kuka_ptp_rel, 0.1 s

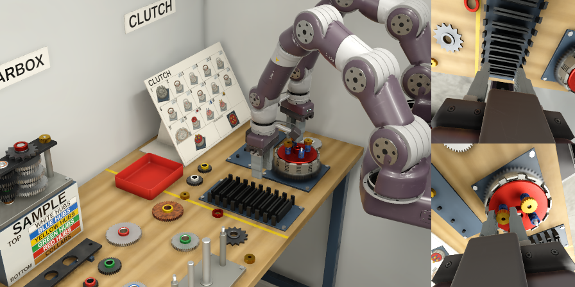R joints 8 26 36 97 0 21 107, 413 -240 116, 0 0 -100, -90 43 0, 23. L joints -25 38 18 96 0 28 17, 427 14 135, -1 0 -100, -14 -99 0, 45. Torso joints 852. Base. Camera -35 1343 1019, 36 -79 -50, -91 -41 0

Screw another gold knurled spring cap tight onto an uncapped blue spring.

R: PTP_REL {A1 0.00, A2 0.01, A3 -0.02, A4 0.02, A5 0.02, A6 -0.03, A7 11.86}
R: GRIP(0.0)
